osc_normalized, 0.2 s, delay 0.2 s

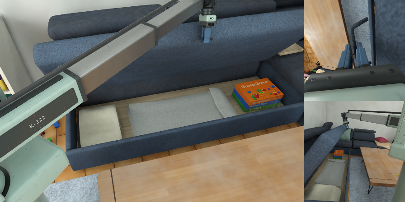R 272 1072 853, 19 -33 -92, -66 65 -37, 15. Camera 601 -7 1485, -37 61 -70, 86 51 -1

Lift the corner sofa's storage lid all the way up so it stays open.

[-0.019, 0.039, 0.137, 0.061, 0.041, 0.000, -0.44]
